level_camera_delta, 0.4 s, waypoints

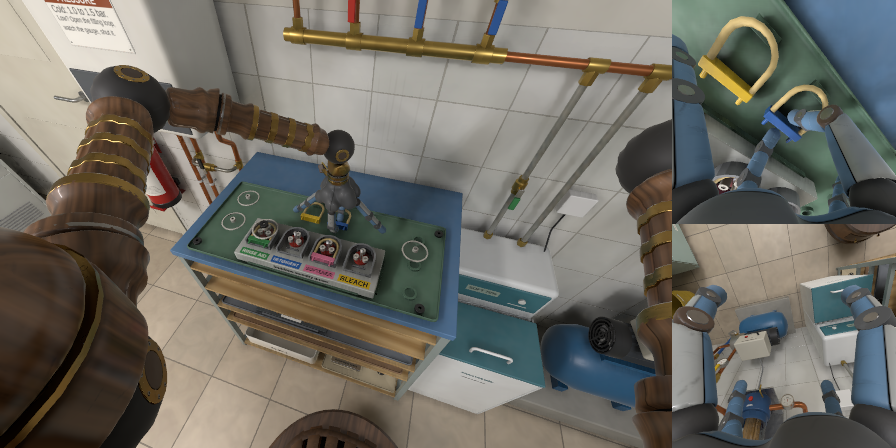R 820 449 152, 0 100 0, -25 0 97, 195, tips 0 -110 179, 109 0 179, 0 109 179, -109 0 179. L 5 680 606, 0 100 0, 31 0 95, 23, tips 0 21 179, 144 0 160, 0 -21 179, -145 0 158. Base. Camera 708, 0 75 66, 100 0 0

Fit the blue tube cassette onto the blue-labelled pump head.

R500500500500500500500m500500500 L500500500500500500477t500491500i502500498m500509500r499500499 B500500500
